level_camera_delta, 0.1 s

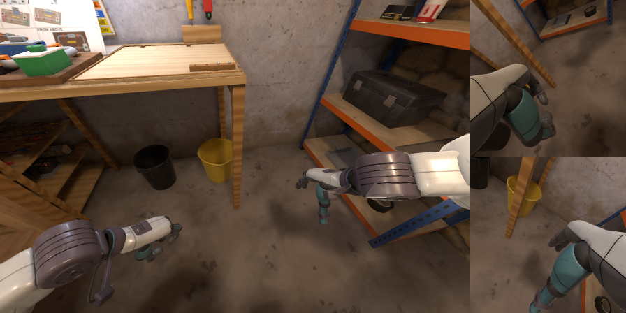R 256 476 267, 2 99 -14, -13 14 98, 119, tips 21 -14 152, 30 130 154, 6 130 155. L -221 555 153, -1 100 -3, -62 -3 -79, 6, tips 24 -40 133, 27 -77 136, 9 -55 92. Base. Head -8 45. Camera 1018, 0 71 71, 100 0 0

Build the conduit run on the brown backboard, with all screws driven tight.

R500500500t500500500i500500500m500500500 L514541473501519499499t500500501i500501500m500500500 B500500500
